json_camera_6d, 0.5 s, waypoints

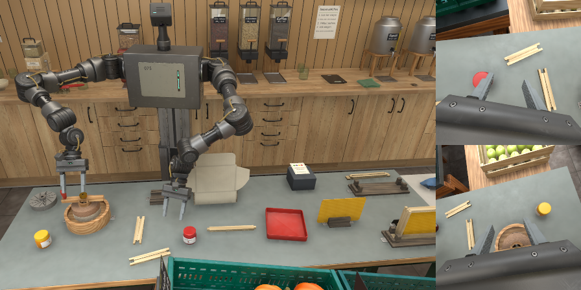R -571 177 1282, 4 100 0, -99 4 -9, 62. L -181 285 1313, -16 99 1, -96 -16 24, 62. Base. Camera 1910, 1 -86 -51
{"right": {"position": [-0.571, 0.177, 1.282], "rotation": [0.092, -0.008, -0.996, -0.995, 0.040, -0.092], "gripper": 0.062}, "left": {"position": [-0.181, 0.285, 1.313], "rotation": [-0.240, -0.024, -0.971, -0.958, -0.158, 0.240], "gripper": 0.062}, "base": [0.000, 0.000, 0.000]}

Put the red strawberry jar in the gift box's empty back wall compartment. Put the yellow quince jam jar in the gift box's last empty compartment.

{"right": {"position": [-0.661, 0.269, 1.270], "rotation": [0.145, -0.016, -0.989, -0.987, 0.071, -0.146], "gripper": 0.082}, "left": {"position": [-0.117, 0.320, 1.323], "rotation": [-0.267, -0.015, -0.964, -0.950, -0.167, 0.266], "gripper": 0.082}, "base": [0.000, 0.000, 0.000]}
